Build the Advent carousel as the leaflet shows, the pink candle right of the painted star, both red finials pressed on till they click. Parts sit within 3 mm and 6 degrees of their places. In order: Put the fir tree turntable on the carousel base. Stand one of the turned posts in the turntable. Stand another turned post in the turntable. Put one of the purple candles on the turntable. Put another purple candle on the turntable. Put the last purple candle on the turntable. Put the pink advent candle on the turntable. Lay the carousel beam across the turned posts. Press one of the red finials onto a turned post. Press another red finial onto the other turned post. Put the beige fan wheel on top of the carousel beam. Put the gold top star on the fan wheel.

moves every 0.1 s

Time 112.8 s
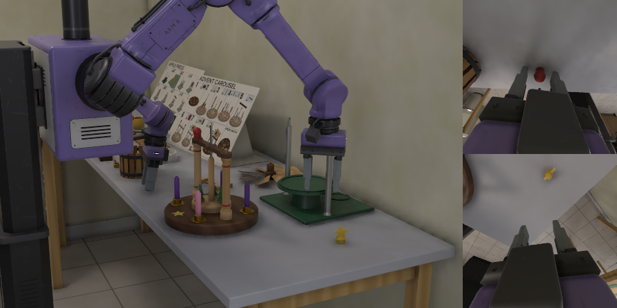C515 R545609582500600500598500479052e487497562 L429647699483598495530500404048e377555744

L500500500
hold
L500500500500500500460
L500500500500500500460
L500500500500500500473
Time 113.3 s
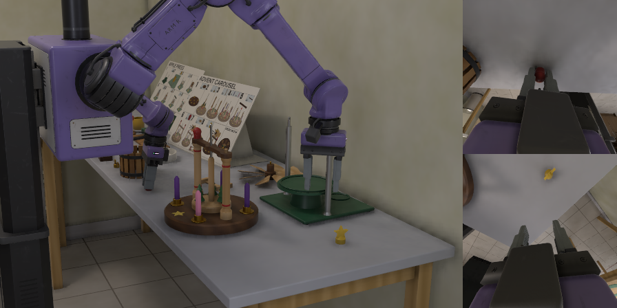C515 R545609582500600500598500479052e487497562 L430647699483598495530500404022e376555744

hold
L500498500
L500489500
L501477497500499500500
L505466485500497500500
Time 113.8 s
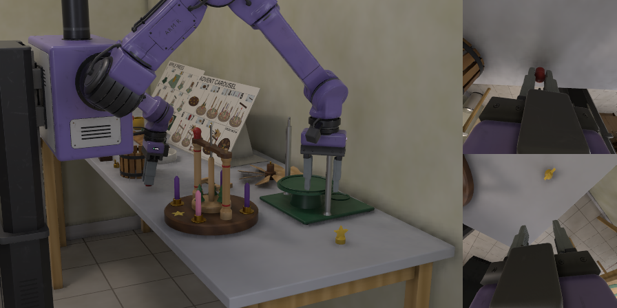C515 R545609582500600500598500479052e487497562 L430642699484599495530500405022e375554744

L509461471500495500500e515492501
L513461459500493500500e530493501
L515463452500493501500e542491501
L516466449500493501500e552488498
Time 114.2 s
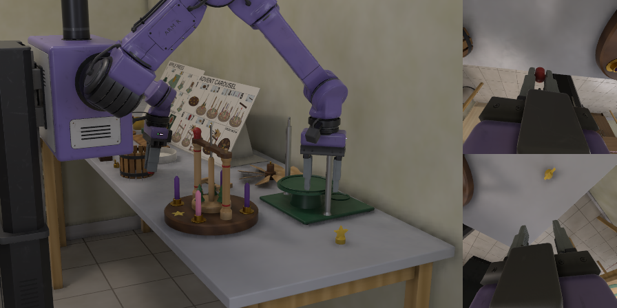C515 R545609582500600500598500479052e487497562 L435628684484599494538500407022e384551745

L517467448499493500500e556484492
L518468449499492500500e556483488
L519468449499492500500
L522468450499492500500
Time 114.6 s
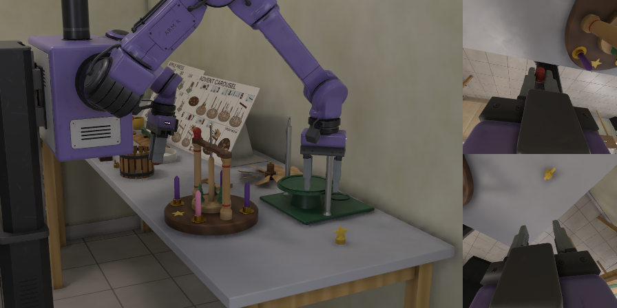C515 R545609582500600500598500479052e487497562 L441616666485599493546501411022e404544741

L525467451499492500500e553476473
L529468454499492500500e547478472
L532467455499492500500e543479469
L535467458499492500500e538478467
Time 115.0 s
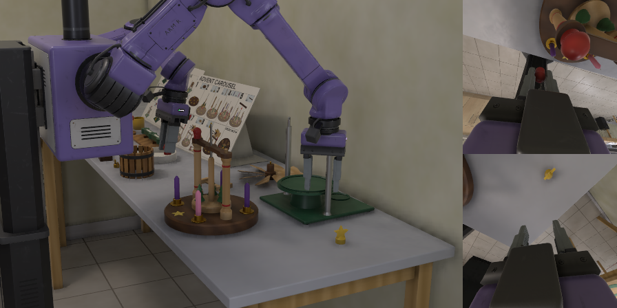C515 R545609582500600500598500479052e486497562 L452604650485598491555501416022e423536731

L537467460499492500500e534479465
L541468463499492499500e530480464
L543468465499492499500e527483464
L545468467499492499500e524484464
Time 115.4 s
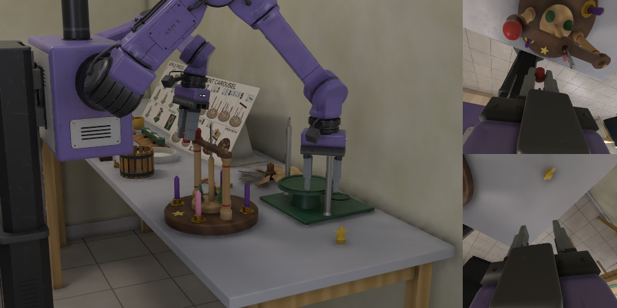C515 R545609582500600500598500479052e486497562 L466592637486598490563501422022e434528718

L546469469499492499500e522486462
L548471469500492499500e521488460
L548476470500492499500e520492458
L542492473499493499500e519500463
